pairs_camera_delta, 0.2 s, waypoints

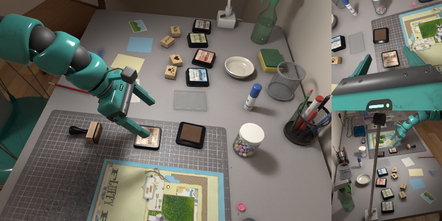R -47 15 614, 64 53 56, -10 78 -62, 90. Camera 592, 4 -62 -78

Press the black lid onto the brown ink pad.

position x=+1 y=+1 z=+1 rotation rx=+0.0 ry=+0.0 rz=+0.0
